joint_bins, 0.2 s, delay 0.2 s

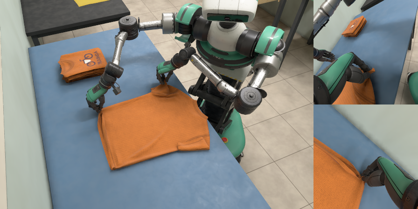R joints 103 56 -87 87 -126 77 -110, 665 -351 827, -1 -1 -100, 82 -58 -1, 0, tips 14 42 124, 21 49 125, 2 48 126, -12 47 122, -28 49 109. L joints 90 7 -78 115 60 -73 32, 334 -192 844, -1 -1 -100, -28 96 -1, 0, tips 15 -37 125, 22 -52 126, 8 -53 126, -13 -47 122, -28 -49 109. Torso joints 131. Base. Camera 1213 332 1753, -57 -37 -73, -54 84 0

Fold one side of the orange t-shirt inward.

128 128 128 128 128 128 128 0 128 128 128 128 128 128 128 128 128 128 128 128 128 128 128 128 128 128 128 128 128 128 0 128 128 128 128 128 128 128 128 128 128 128 128 128 128 128 128 128 128 128
